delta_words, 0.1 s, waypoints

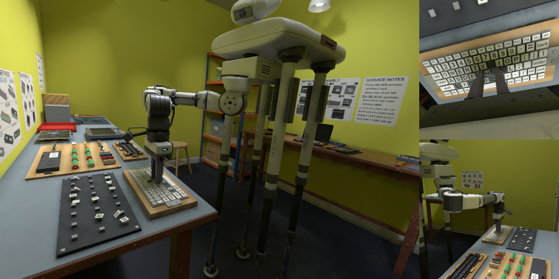R -148 254 565, -1 100 1, -58 -1 81, 24. Base. Camera 284, 2 21 98, 100 -8 0

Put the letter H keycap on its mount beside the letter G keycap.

R left 7 up 1 away 10 tipnear 1 B500500500
